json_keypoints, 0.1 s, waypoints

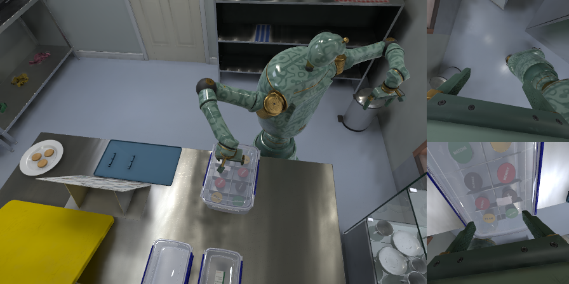R 138 -527 208, -15 19 -97, -77 -64 0, 98. L 358 298 178, 0 -1 -100, -49 -87 1, 110. Base. Camera 596 -895 1204, -49 30 -82, 61 79 -7
{"right": {"points": [156.3, -549.0, 324.8, 183.7, -488.8, 208.5, 93.0, -564.5, 208.0]}, "left": {"points": [358.1, 298.7, 297.9, 325.6, 241.4, 178.4, 389.6, 354.6, 177.4]}, "base": [0.0, 0.0, 0.000]}

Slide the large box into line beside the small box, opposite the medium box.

{"right": {"points": [164.6, -547.4, 262.3, 192.0, -487.4, 146.0, 101.2, -563.0, 145.6]}, "left": {"points": [358.2, 298.0, 298.1, 325.4, 240.6, 178.7, 389.4, 353.8, 177.6]}, "base": [-0.2, -0.1, 0.000]}
